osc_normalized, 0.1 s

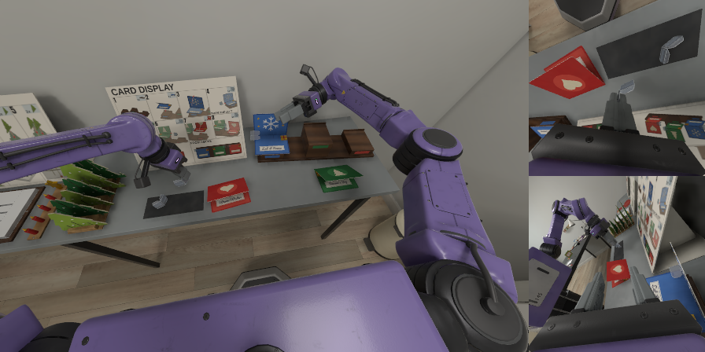R 591 -145 202, -27 91 -30, 88 10 -47, 46. L 481 193 104, 10 -16 -98, 48 87 -9, 3. Base. Camera 120 -12 576, 55 -9 -83, -16 -99 0

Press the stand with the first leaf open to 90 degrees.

[-0.026, 0.010, -0.001, 0.060, 0.033, 0.003, 0.01, 0.010, -0.071, 0.036, -0.039, -0.092, -0.143, 1.00, 0.000, 0.000, 0.000]
